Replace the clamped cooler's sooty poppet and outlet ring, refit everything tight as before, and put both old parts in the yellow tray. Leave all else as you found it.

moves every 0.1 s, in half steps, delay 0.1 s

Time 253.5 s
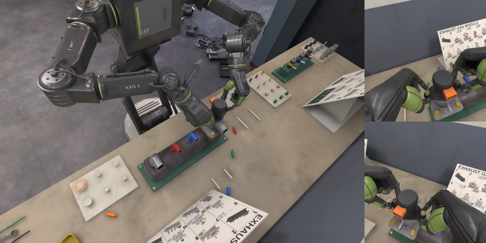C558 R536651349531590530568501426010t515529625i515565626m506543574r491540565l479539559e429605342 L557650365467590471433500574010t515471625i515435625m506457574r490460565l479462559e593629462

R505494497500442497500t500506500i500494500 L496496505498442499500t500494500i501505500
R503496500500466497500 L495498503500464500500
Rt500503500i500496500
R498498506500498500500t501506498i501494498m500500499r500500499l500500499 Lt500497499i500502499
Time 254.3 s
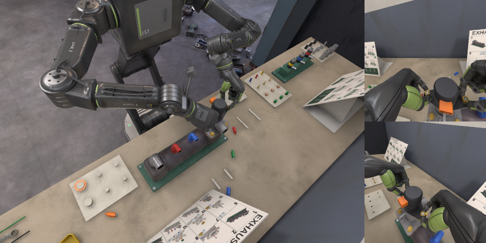C558 R537651348518590540591500458002t515535624i516560625m506544572r490540563l479539557e430607342 L557651365481590460409500542002t515464624i516440625m506456572r490459564l479460558e588631452

R493498505499550502500m500500497 L503498500500552500500m500500497r500500497l500500498
R494500508499562502500m500500497r500501498l500501498e494520501 L503500500500564500500m500500497l500500498e524484553
R492500509499574502500t500506499m500500497r500501498l501501498e513558503 L504500498502574501500m500500497r500500497l500500498
R494500508500584500500i501492498m500500497e536550503 L504500495502582501500
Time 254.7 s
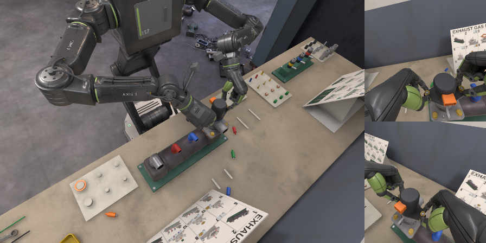C558 R537651349529590532574501432002t515536624i516560626m506544569r490540560l479539554e428606342 L557651365470590469427500569002t515464624i516440625m506456569r490460561l479460556e592629460

R494500508498586499500m500500497r500501498l500501499 L503500497499584502500m500500497r500499498l500499498
R495498509498582499500t500504499i501493498 L501500496499580502500i500505499
R498498506500558500500t500502499i500497499m501500500r500501500 L500500497498556499500t500498500i500502500m500500499e498490483
R497498503t500500499i500501500m500500502r500499501l501499500 L498498499498524499500t500501500i500499500m500500502r500501501l500501501
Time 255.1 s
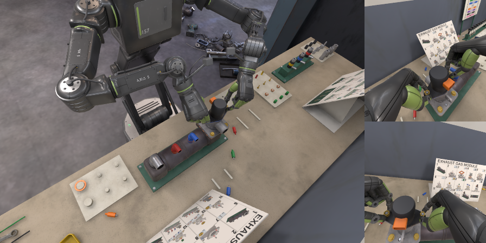C558 R537651349544590507515500401002t515536624i516560626m506544565r490541558l478541553e442614343 L558651364456590494485499599002t516465624i516441625m506456566r490459559l478459553e594625463

Rt501498500i500503500r500499501 Lt499502500i500497500m500500502
Rt500496500i499505500 Li500497500
hold
Rt500497500m500500502r500500502l500500502 Lt500501500i500501500
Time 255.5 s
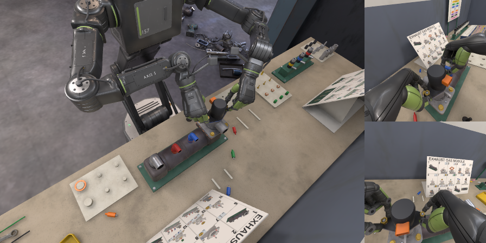C558 R536651349544590505510500401006t515533624i515563626m506544567r490540559l479540553e442614344 L558651364456590496490500600005t515467624i516438625m506456568r490460560l478460554e594625463

Rt500498500i500501500m500499503l500499503 Lt500503500i499500500m500500502r500500502l501500502
Rt500498500m500498504l500499503 Lt500503500i499499500m500501504l501501504
R498498499500476500500m500499504r500500502l500500504 L496498505500476500500t500503500i499498500r500500502e499510507
R500500497500444500500m500500502r500500502 L497498507500444500500i500498500m500501504r500500502
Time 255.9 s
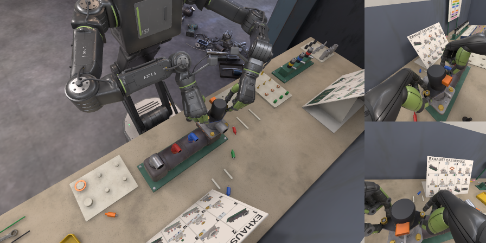C558 R536651349544590505510500401010t515530624i515565626m507543570r490540561l479539556e442614344 L558651364456590496490500600008t515469624i515437625m506456570r490460561l479461556e594625463

R499498494500426500500m500500502r500500502l500500502e433492494 L494498508500424500500m500500502r500500502l500500502
R499498494500420500500m500501502r500500502l501500501e444480496 L492496507498420499500m500500502r500500502
R501496496501420498500r500500502 L493496505498422499500r500500502
R504496495501424498500r500500502e483486499 L495496503499424502500r500500502
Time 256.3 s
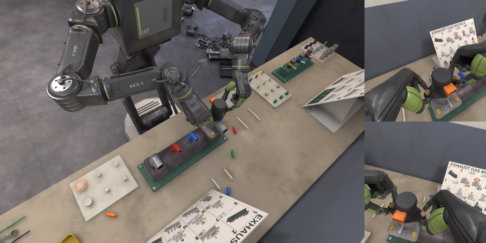C558 R536651349533590527562501422010t515529624i515565626m507543574r490540564l479539559e429611342 L557651365466590473438500578010t515471624i515435625m506457573r490460564l479461559e593627462

R507494495501428498500l500500501 L495496503499428502500
R505494497500444497500t500504500i500494500 L496498505500444500500t500495500i500503500
R502496501500472497500 L496500505501472498500
R499496504500492497500t500504500i500494499 L497498503501492498500i500503500
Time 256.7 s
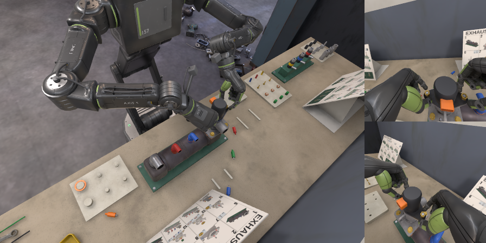C558 R537651348519590539590501456010t515530624i515564626m507544574r490540566l479539560e430611342 L557650365480590460410500545009t515470624i515436625m506457574r490460566l479461559e589630454

Rt500504500i500497499 Lt500497500i500504500
Rt501502499i501494498m500500499l500500499
Rt501503499i501493498m500500497r500500497l500500497 Li500501500
Rt501502499 Lt501494498i501505498m500500498r500499498l500499498
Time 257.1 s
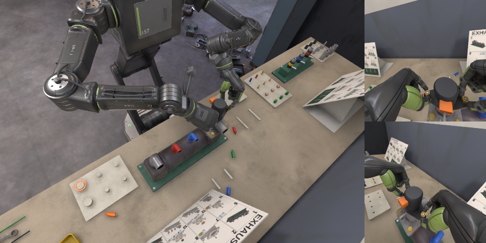C558 R537651348518590540591500459003t515534624i516560625m507544574r490540566l479539559e430611342 L557650365482590460409500541003t515466624i515439625m506457574r490460566l479461559e588630452

Rt500503499m500500497r500500497l501500497 Lm500500497r500500497l501500497
R496498502499514502500m500500497r500500497l501501498 L500500503500514500500t501493498i501506498m500500497l501500497
R493500505500540503500t500504499i501493498m500500497l501501498e487500500 L503500500500540500500t500493498m500500497r500500497l501499498
R492500507500560500500t500505499m500500497r500501498l500500498e487524503 L503500500502560501500m500500497r500500497l500500498
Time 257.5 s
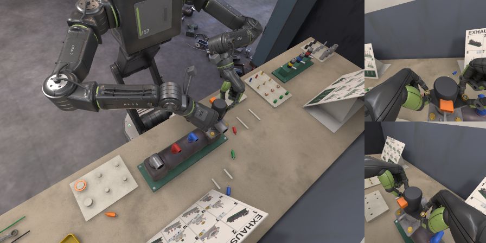C558 R537651348521590538587500452003t515534624i516559625m507544570r490540561l479540556e430611342 L557651365479590462413500549001t516464624i516440625m506457571r490460563l479461556e589630454

R491500508500574500500t500504499i501492498m500500497r500501498l500500498e505550507 L504500498502574501500m500500497l500500498
R492500507499584502500m500500497e531546507 L504502495500582500500m500500497r500500497l500500498
R494500508499586502500m500500497r499501498l500501498 L504502495500584500500e514476524
R495498509500584500500 L502500494500582500500m500500497r499499498l500499498
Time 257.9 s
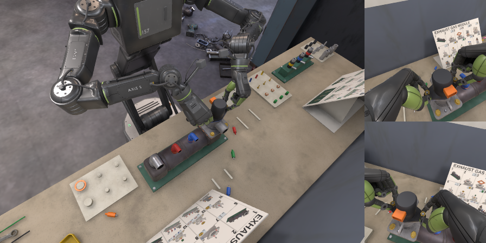C558 R537651349540590518541500409002t515535623i516559626m507544566r490541559l479540553e434619344 L558651365460590483460499591001t516464624i516440625m506457567r491460559l479460554e595625465

R495498509500570500500t500502500i501495499r500500499 L501500496499568502500t500496499i500504499m500500499r500499500l500500499
R495498506498538499500t500501500i500499500m500500501r501500501l500499501 L500500497499538502500t500499500i500501500m500500501r500500501l500500501
Rt500499500i500502500 Lt500501500i500498500
Rt500497500i499504500r500500501 L494498501t499503500i500496500
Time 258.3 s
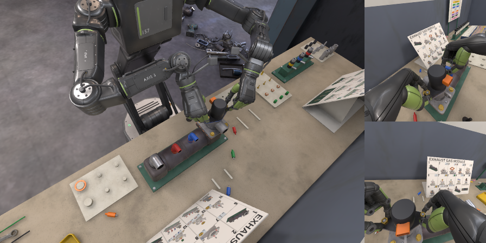C558 R537651349544590504510500400003t515534624i516560626m507544565r491541559l478540553e442620345 L558651364456590496491500600002t516466624i516440625m507457566r490460559l478460554e594624463

Rt500496500
Rt500498500 Li500499500
Rt500499500i500502500m500500502r500500502l501500502 L499498502t500503500m500500502r500500502l500500502
Rt500499500m500498504r500500503l500500503 Li500499500m500499504r500501503l501501503
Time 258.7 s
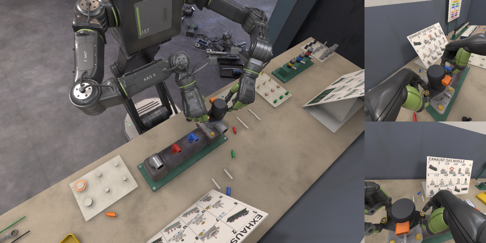C558 R536651349544590504510500401008t515531624i515564626m507544566r491541560l479540554e443620345 L558651364456590496490500600007t516468624i516437625m507457567r490460560l478460555e594624463

Rt500498500m499499504r499500504l500500503 Li499499501l501502503
Rm499499504l500500503 Lm500499503r500500502l501501503
R498498499500488500500r500500502 L497498503500488500500t499501500m500500502r500500502l500500502
R500500497502456501500m500500502r500500502l500500502 L498498506501456498500m500500502r500500502
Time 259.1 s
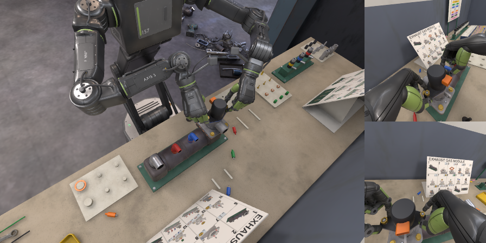C558 R536651349544590505511500401010t515530624i515565626m506543571r490541563l478539558e443620345 L558651364456590495489500599010t516470624i515435626m507456571r490460563l479462558e594624463

R501500496502430501500m500500502e437490492 L497498507501430498500r500500502l500500501
R499498494500418500500i500500499 L492496507498418499500i500500499m500500502e495514496
R499496494501414498500m500501502r500499501e453476495 L492496507497414500500l500500501e485520470
R502496494501418498500 L493496505497418500500i500499500r500499501e481516454
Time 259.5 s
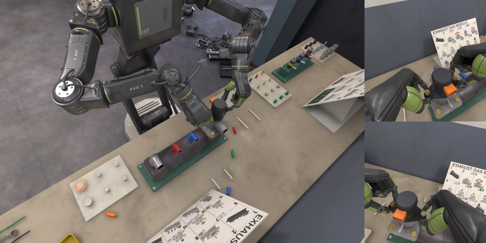C558 R536652349532590529566501425010t515529624i515565625m506543573r490541565l478539559e430617343 L557651365467590472435500576010t515471624i515436625m507456574r491460565l479461559e594626463

R507494495500424497500 L495498503500424500500
R507494498501440496500t500503500i500496500 L495496503500438500500t500495500i500503500
R503496500500468497500 L496498505500468500500i500505500
L497498503500490500500t500495500i500505500
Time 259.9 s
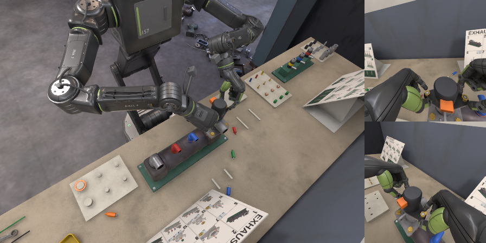C558 R537651348518590540591500458007t515531624i515562625m506543574r490540566l478540559e431616343 L557651365482590460409500542006t515468624i515438625m507456574r491460566l479461560e589628453

R498496506500498500500t500503500i500496500 Lt500499500i500501500
Lt501495498i501505498m500501499r499500499l500499499
Rt500503501i500501500 Lt501493498i501507498m500500497r499500497l501500497
R499500502t501501500i501497499l501500500 Ll501500497
